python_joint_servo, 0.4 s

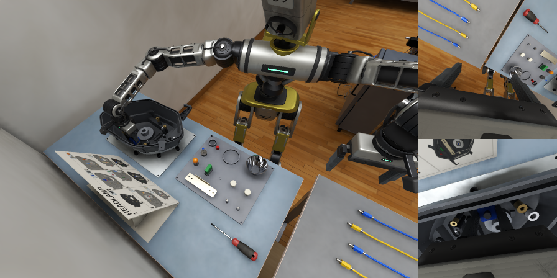R joints 57 80 -69 69 -91 78 5, 382 -594 78, 0 -1 -100, -31 -95 0, 37. L joints 124 44 -103 86 -66 103 -138, 459 240 366, 0 0 -100, 0 -100 0, 110. Torso joints 392. Base. Camera 763 -15 836, -52 -23 -82, -32 94 -7
right.servo_j([1.002, 1.402, -1.202, 1.199, -1.591, 1.356, 0.092])
right.gripper.move(0.037)
left.servo_j([2.172, 0.766, -1.798, 1.508, -1.155, 1.793, -2.402])
left.gripper.move(0.110)
torso.move(0.392)
base.move(0.000, 0.000, 0.000)

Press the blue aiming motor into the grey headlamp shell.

right.servo_j([0.986, 1.389, -1.209, 1.172, -1.586, 1.332, 0.108])
right.gripper.move(0.000)
